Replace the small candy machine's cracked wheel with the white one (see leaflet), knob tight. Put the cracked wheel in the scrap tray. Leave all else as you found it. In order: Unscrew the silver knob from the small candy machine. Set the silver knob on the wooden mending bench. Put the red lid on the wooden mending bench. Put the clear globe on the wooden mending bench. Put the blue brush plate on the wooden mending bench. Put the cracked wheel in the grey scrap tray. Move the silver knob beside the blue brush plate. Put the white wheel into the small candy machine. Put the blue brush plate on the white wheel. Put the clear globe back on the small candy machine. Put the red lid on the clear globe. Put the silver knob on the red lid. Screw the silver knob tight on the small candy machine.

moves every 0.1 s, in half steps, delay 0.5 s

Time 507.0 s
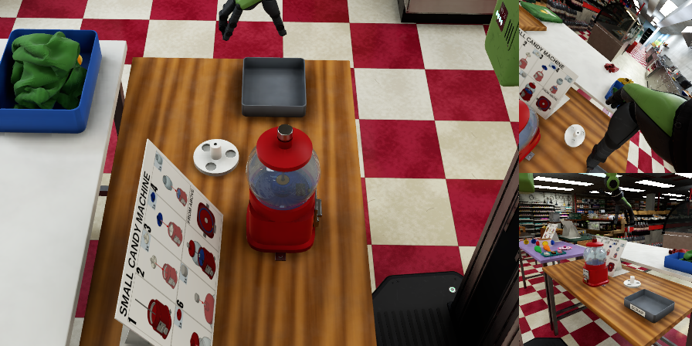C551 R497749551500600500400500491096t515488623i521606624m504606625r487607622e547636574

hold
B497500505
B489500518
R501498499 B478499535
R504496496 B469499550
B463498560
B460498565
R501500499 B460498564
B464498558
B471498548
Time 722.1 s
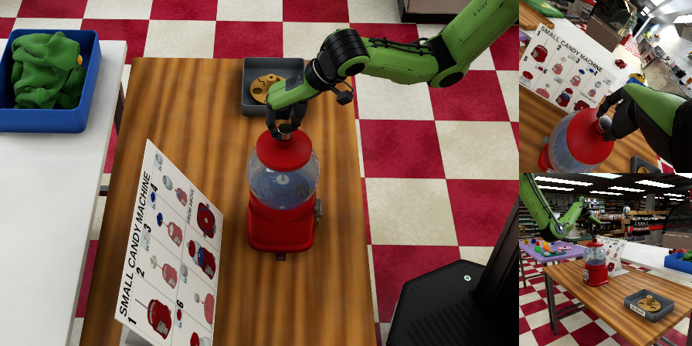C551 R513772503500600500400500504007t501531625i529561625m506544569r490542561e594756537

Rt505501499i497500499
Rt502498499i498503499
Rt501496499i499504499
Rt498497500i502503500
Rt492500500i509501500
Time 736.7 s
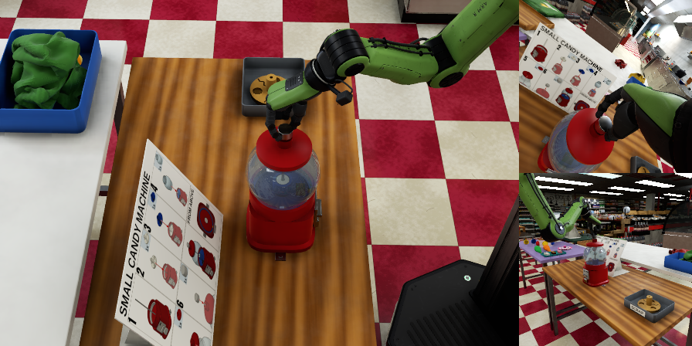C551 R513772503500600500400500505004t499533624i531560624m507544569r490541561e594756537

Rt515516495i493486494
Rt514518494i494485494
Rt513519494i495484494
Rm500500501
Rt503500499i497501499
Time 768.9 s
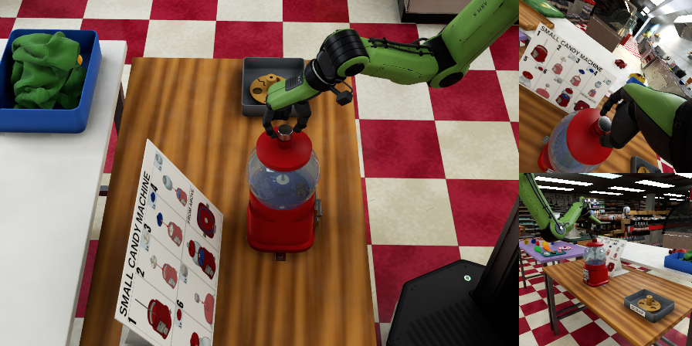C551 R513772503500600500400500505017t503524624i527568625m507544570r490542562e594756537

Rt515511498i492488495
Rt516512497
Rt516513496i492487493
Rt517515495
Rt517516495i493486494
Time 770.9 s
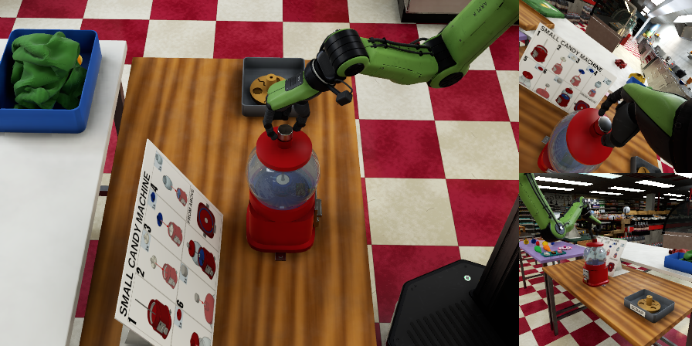C551 R513772503500600500400500505017t503524624i528568626m507544570r490542562e594756537

Rt516511498
Rt516512497i491487494
Rt518513496i492487494
Rt519514496i492487494
Rt519516495
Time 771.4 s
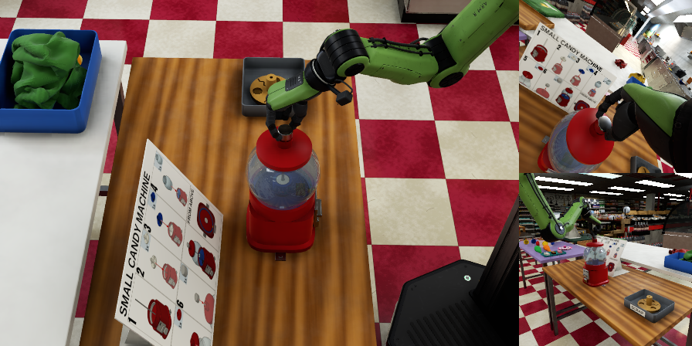C551 R513772503500600500400500505004t499533624i530559625m507544570r490542562e594756537

Rt519517495i495485494
hold
Rt513497501i496504500
Rt511494501i499506500
Rt507494500i501505500
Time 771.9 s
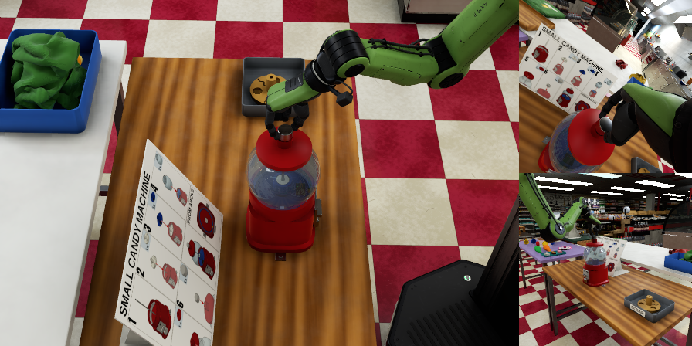C551 R513772502500600500400500504009t501529623i523563625m507544570r490542562e594756537

Rt495498500i506502500
Rt487503500i513497500
Rt484507500i516493500
Rt488509500i511491500
Rt498511500i502490499
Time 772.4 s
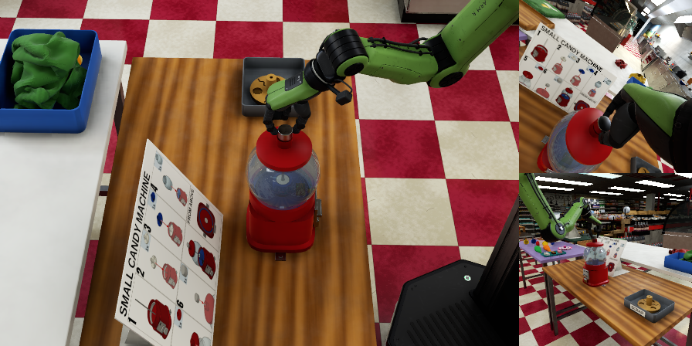C551 R513772503500600500400500504017t512524624i515569625m507544570r490542562e594756537

Rt508515499i494486497
Rt514517498i491483495
Rt516511499i492487495
hold
Rt516511498i492487494
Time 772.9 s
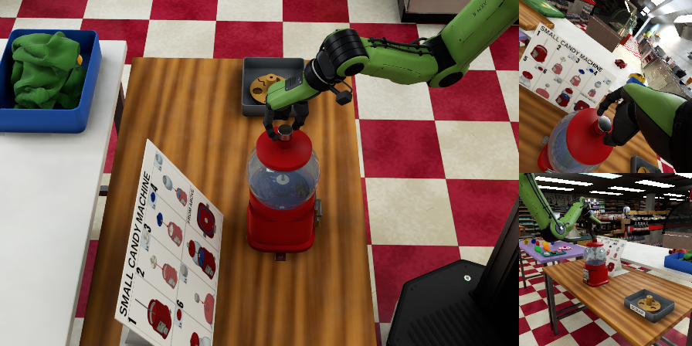C551 R513772503500600500400500505012t498527624i532565625m507544570r490542562e594756537

Rt516513497i492487494
Rt516514496i491487494
Rt517515495
Ri493486494
Rt517517495i494485494
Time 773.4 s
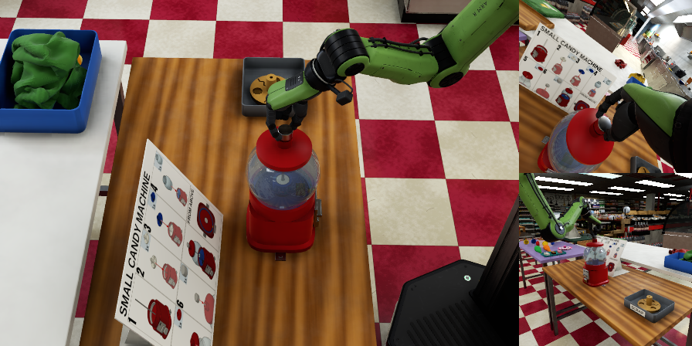C551 R513772503500600500400500505005t501532624i530560625m507544570r490542562e594756537

Rt517517495
Rt513516496i498485495
Rt511506499i499494498
Rt510495501i499504500
Rt509494501i498506500
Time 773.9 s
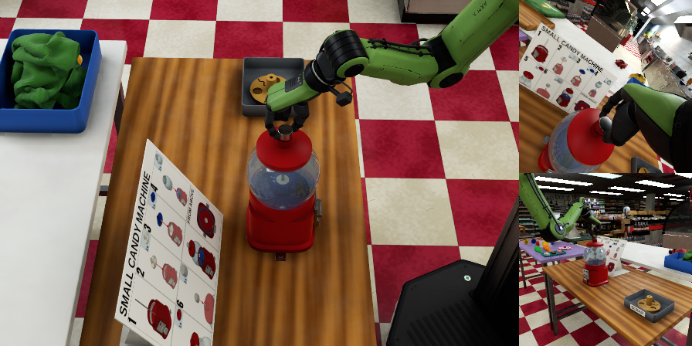C551 R513773502500600500400500504010t502529623i523563625m507544570r490542562e594756537

hold
hold
hold
hold
Rm500500501
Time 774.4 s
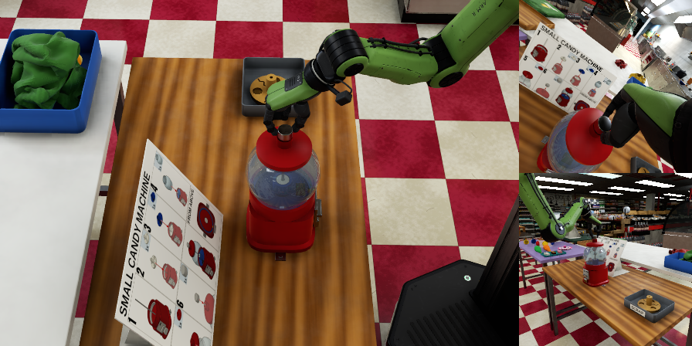C551 R513773503500600500400500504015t509526624i516567625m507544570r490542562e594756537

Rm499500502r500499503
Rr500499504
R500498500t500495500i500505500m500500502
R500486500t500488500i500513500m500500502
R500474500500502500500t500496500i500504500
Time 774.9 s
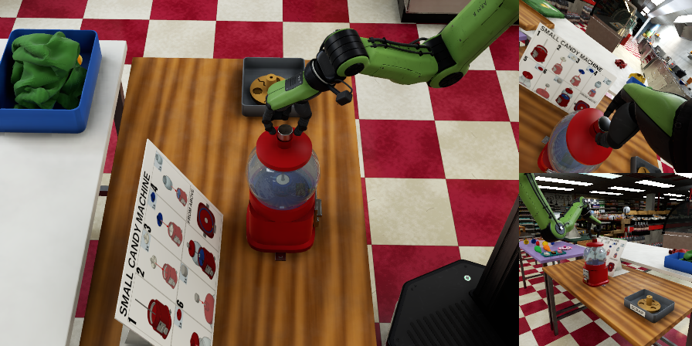C551 R513772503500600500400500505021t514522624i515571625m507544570r490542562e594756537

R500468500500504500500t500491500i500508500m500499502
R500464500t500486500i500513500
R501450501500502503500t500483500i500517500
R501432501500502506500t501488500
R500418500500502506500
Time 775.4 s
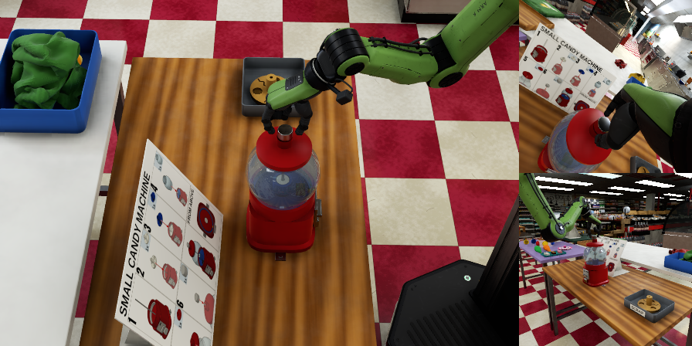C551 R513771503500600500400500505028t514517624i515577625m506544573r490541566e594756537

R500410500500502506500
R501428499502500504500
R500452500500500503500
R500476500
R500492500500500500500
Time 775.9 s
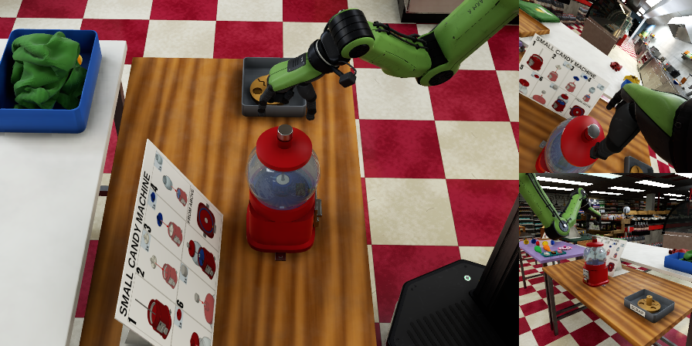C551 R513760503498600500400498507054t514500624i515594625m506543575r490541566e588754536

hold
hold
hold
hold
hold
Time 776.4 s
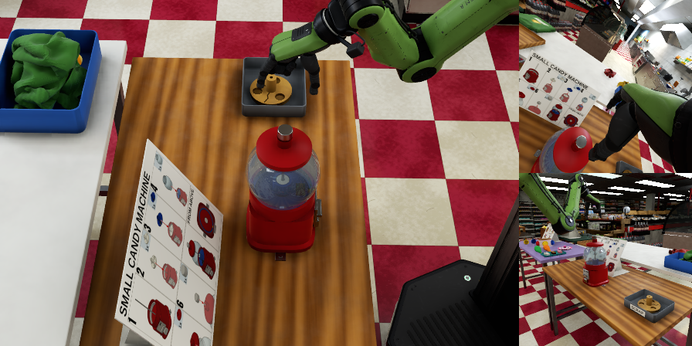C551 R513742503494600500401494508058t515497624i515597625m506543575r490541566e579749533

hold
hold
hold
hold
hold
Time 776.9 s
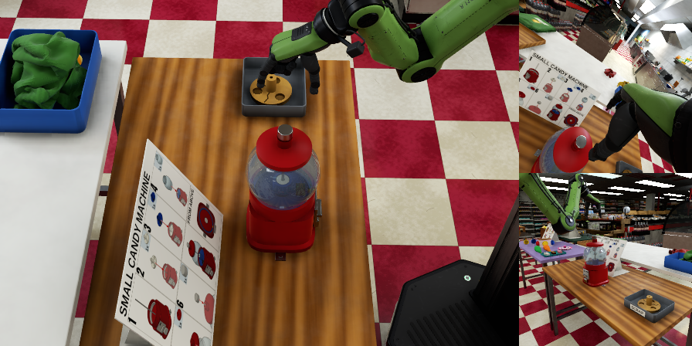C551 R513741503494600500401494508058t515497624i515597625m506543575r490541566e579749533

hold
hold
hold
hold
hold
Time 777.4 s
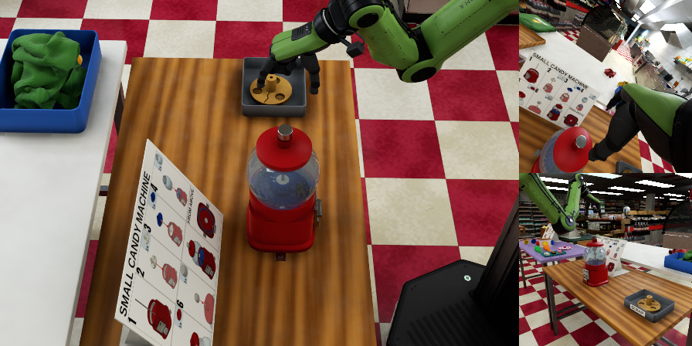C551 R513742503494600500401494508058t515497624i515597625m506543575r490541566e579749533

done
